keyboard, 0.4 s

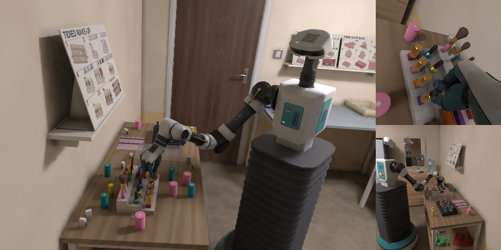R -106 660 977, -1 100 0, -67 -1 -74, 0, tips 14 39 125, 17 49 125, 6 43 73, -10 40 65, -21 39 59. Base. Camera 751, 3 39 92, 100 -8 0

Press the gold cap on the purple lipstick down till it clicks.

> a3 r11 s2 thumb 2 12 -5 index 2 -11 -6 middle 1 0 -3 ring 0 0 -3 little 0 0 -2
